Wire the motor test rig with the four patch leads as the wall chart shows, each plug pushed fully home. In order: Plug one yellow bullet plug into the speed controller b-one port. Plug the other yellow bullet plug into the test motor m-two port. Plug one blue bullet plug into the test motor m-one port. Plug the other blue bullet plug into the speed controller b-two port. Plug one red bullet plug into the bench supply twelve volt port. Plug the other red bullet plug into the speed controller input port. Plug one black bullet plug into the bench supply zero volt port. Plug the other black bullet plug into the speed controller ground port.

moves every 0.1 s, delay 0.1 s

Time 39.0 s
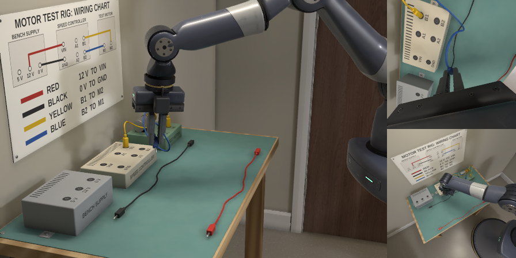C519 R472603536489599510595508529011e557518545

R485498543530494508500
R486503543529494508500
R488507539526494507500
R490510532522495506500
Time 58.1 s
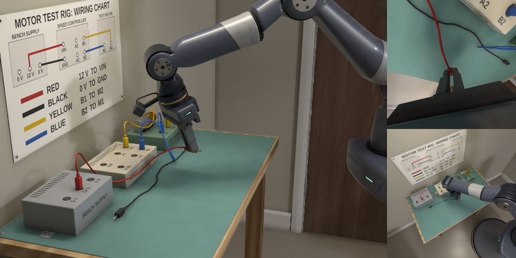C519 R493610543525596513455500589011e554521547

R453484495485501529500
R451488495485501530500
R451493495485500530500
R451496495485500529500
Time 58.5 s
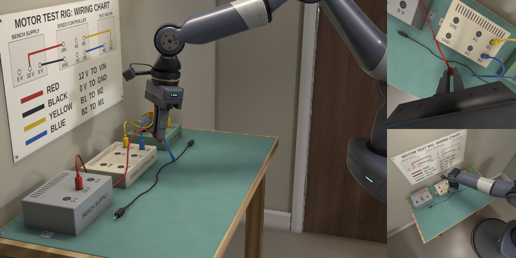C519 R472603541481598491456500590011e560514553

R453501495485500528500
R456504495486500527500
R465507497490501522500
R474510499493501515500
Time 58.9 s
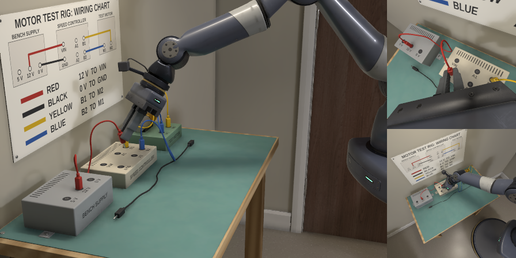C519 R451602539444578472455500589011e557517557

R483512499495500509500
R490513499497500506500
R495510499499500504500
R498506499499500502500
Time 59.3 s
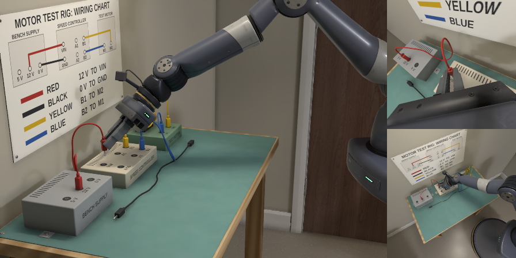C519 R442607539432565467456500590011e552523558

hold
hold
hold
R501504501
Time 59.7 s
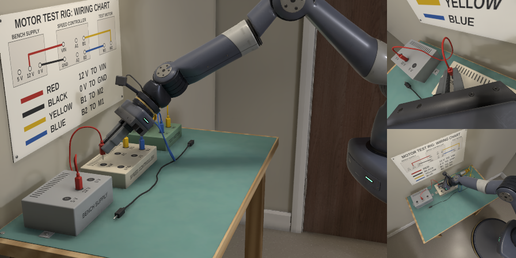C519 R441609538431564467456500590011e551524558

R501508501500500501500
R501507501
R501505500
R501505500
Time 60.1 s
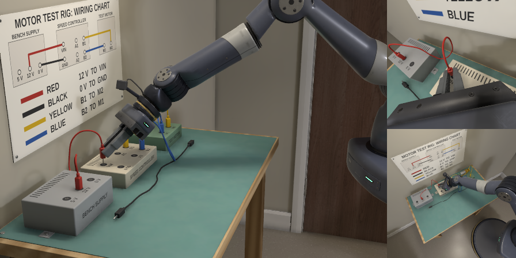C519 R441612539430563467456499590011e550526558

R501504500
R501503501
hold
hold
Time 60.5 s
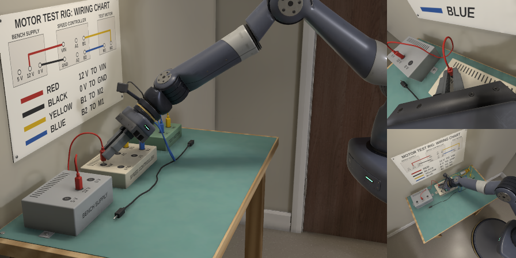C519 R441613539430563466456499590011e550526558

R500506500500500500500
R499509500
R498511499
R497512499
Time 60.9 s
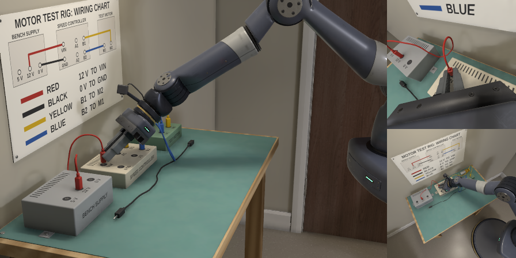C519 R441614539430563466456500590011e549527558

hold
hold
R500502500
R501498501
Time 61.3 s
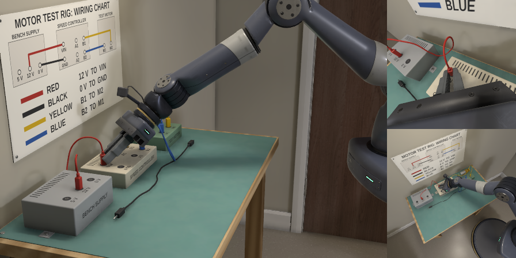C519 R441616538430563466456500590011e549528558

R502497501
hold
hold
R501498501500500500513
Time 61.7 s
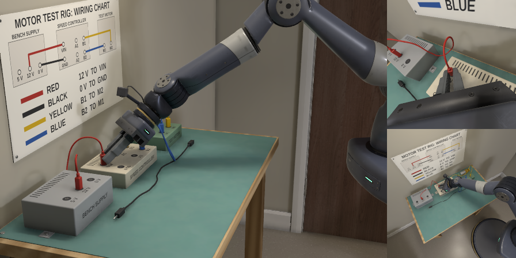C519 R441616538430563466456499590011e549528558

R501499501
hold
hold
hold
hold
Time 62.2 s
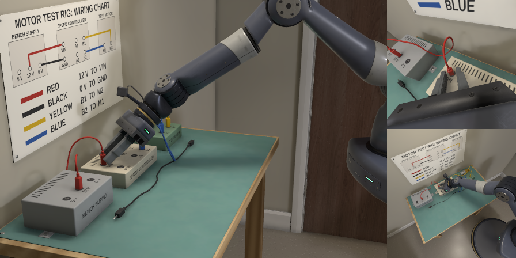C519 R441616539430563466456500590024e549528558

hold
R507494503500500501507
R513487506499500500500
R517480506497503497500
R517478503495506494500
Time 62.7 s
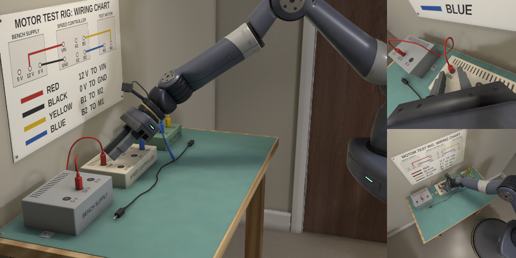C519 R445612540430563466457501590031e551525559

R514481497493509492500
R510486492491512489500
R508490488490514488500
R507493486489514487500
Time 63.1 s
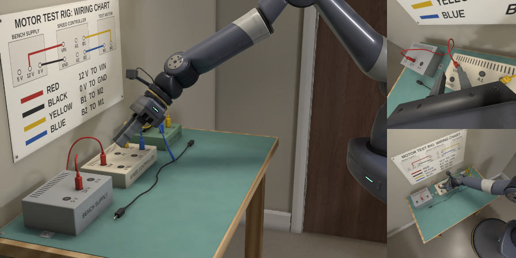C519 R450605538434569469472517595031e557517558

R506495484488515486500
R506496483487517485500
R506497480485518484500
R505499478484520482500
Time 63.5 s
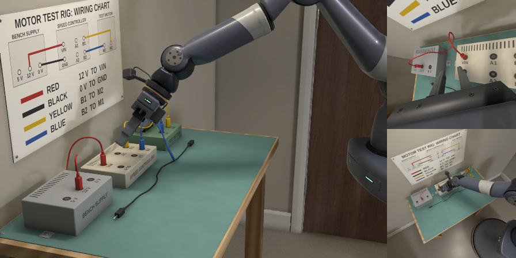C519 R452603531442576470501538593031e558516554

R504500478484521481500
R504501477483521481500
R505502477483521481500
R504503477483521481500
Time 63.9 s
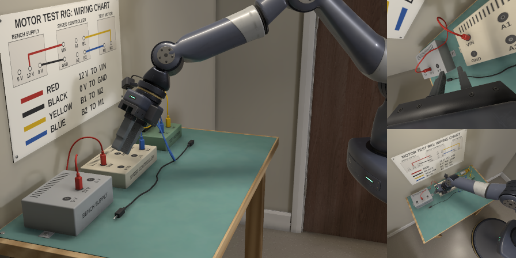C519 R454604520455582466541553574031e556519550

R503504477483522481500
R502504477483522482500
R503505478483521482500
R502507479483521481500
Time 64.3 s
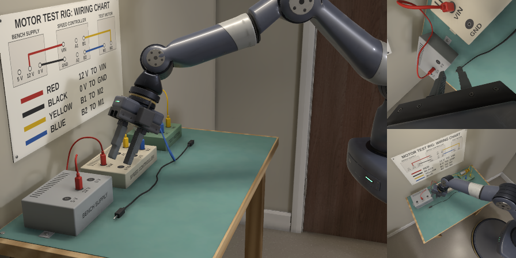C519 R455606510466584457575552541031e552524547

R501508480483521481500
R502508480483521482500
R502510481483521482500
R501511482484520482500
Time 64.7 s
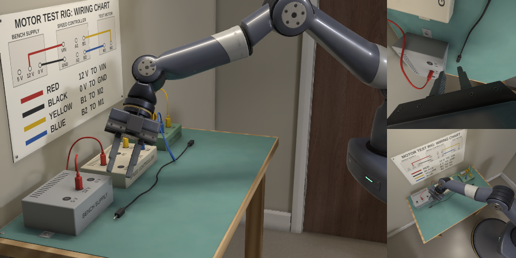C519 R455610501474580446595532501031e548531545

R500512485485518484500
R501512488487515487500
R501512492491511490500
R501511495494508493500
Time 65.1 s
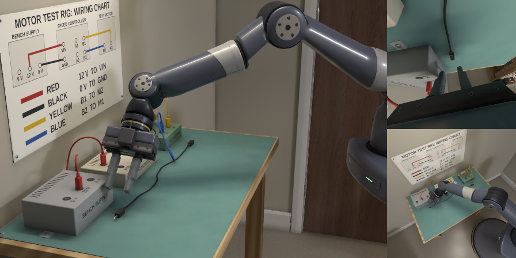C519 R455616494476573436596507472031e545538545

R501509497496505496500
R501506498498503498500
R500502499
hold
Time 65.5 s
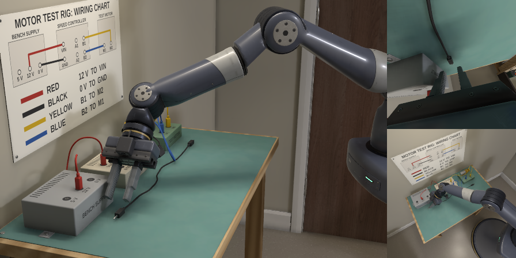C519 R455619493476571434594500465031e544541544

R501499501
hold
R501500501500500500491
R502504500
R504509499
R503512499
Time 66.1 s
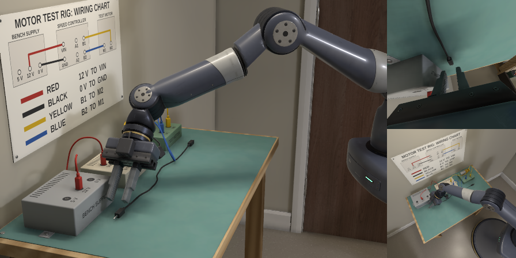C519 R455620493476571434594500465022e543541544

R502512500
R501508501
R501504501
hold
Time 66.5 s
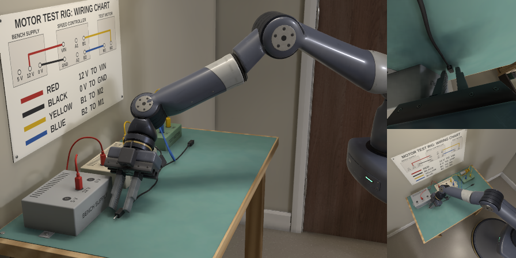C519 R456626493476571434594500466022e542544544

hold
R501499500499500500478
hold
hold
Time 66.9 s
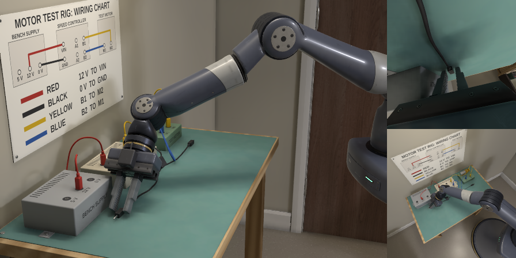C519 R456626492476571434594500465019e542544544

hold
hold
hold
R504492497502498501500
R508485492504497502500
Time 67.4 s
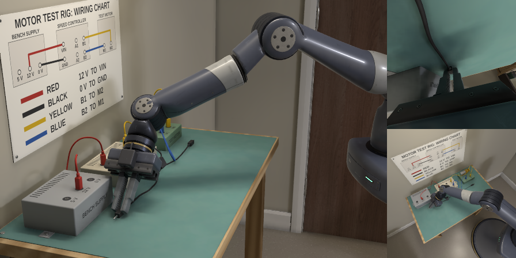C519 R456626492476571433594500465011e542544544

R516478483506495503500
R524477475509493504500
R531477466513490506500
R534480461515489507500
